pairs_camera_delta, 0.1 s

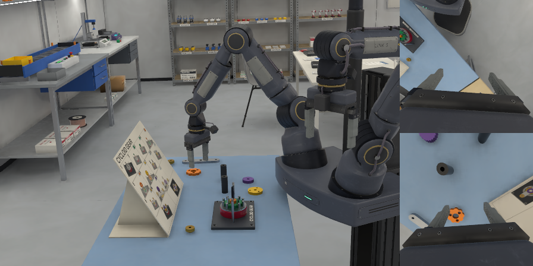R -5 111 2014, 5 95 29, -59 27 -76, 82. L 317 11 1247, 5 95 30, 64 20 -74, 110. Base. Camera 775, -5 -95 -29

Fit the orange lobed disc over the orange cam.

R: position x=-14 y=+3 z=+51 rotation rx=+0.0 ry=+0.5 rz=+0.1 | L: position x=+0 y=+0 z=+0 rotation rx=-0.1 ry=+0.0 rz=+0.0 | base forward=+0 left=+0 turn_left=+0.0
